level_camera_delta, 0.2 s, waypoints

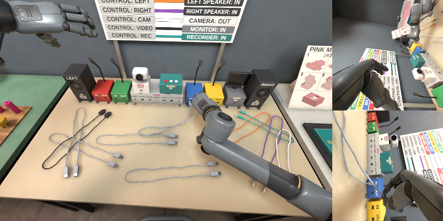R 161 488 441, 40 68 61, -62 -28 73, 1, tips 12 34 123, 24 58 125, 6 45 63, -14 43 56. L -270 200 448, 5 68 73, -95 26 -18, 96, tips 17 13 122, 29 -106 123, 6 -107 125, -18 -107 121. Base. Head 0 50. Camera 600, 0 77 64, 100 0 0

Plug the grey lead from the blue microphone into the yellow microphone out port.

R583524516501448499500t507526489i498474487m500500500r500500500 L500500500499499500500 B500500500
